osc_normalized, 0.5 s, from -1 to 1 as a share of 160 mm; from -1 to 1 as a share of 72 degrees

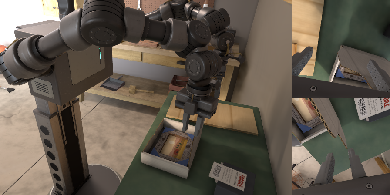R 628 -121 1113, 1 -5 -100, 98 -17 2, 29. L 645 213 1103, 12 -10 -99, 17 -98 12, 110. Base. Camera 726 -652 1525, -38 78 -50, 89 45 4

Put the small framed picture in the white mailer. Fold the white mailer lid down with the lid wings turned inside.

[0.069, 0.034, 0.028, -0.019, 0.013, 0.143, 0.48, 0.000, 0.000, 0.000, 0.000, 0.000, 0.000, -1.00, 0.000, 0.000, 0.000]
